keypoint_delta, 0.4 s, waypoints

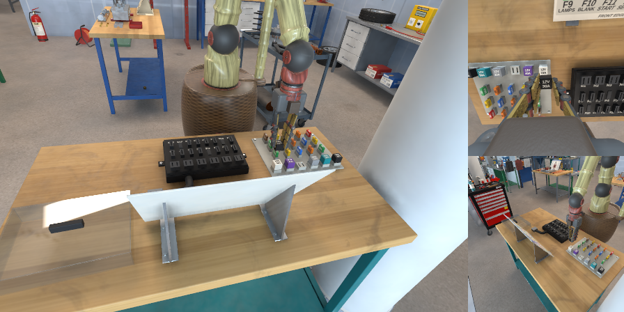R 195 480 715, 1 100 -1, -96 1 -26, 27. Camera 606, 5 61 79, 100 -9 0

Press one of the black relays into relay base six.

R350501473472500492524500506
